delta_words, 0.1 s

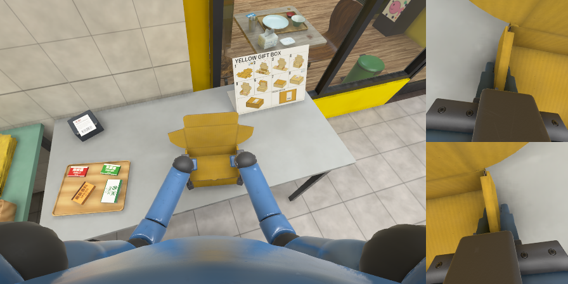R 119 878 431, -1 88 47, 100 -3 8, 15. L -121 880 407, -6 90 44, 100 2 9, 13. Base. Camera 1684, 0 86 52, 100 0 0

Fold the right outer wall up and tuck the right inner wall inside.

R down 19 away 1 tipaway 1 tipright 1 open 15 L left 3 down 9 tipaway 1 tipleft 2 close 13 B500500500
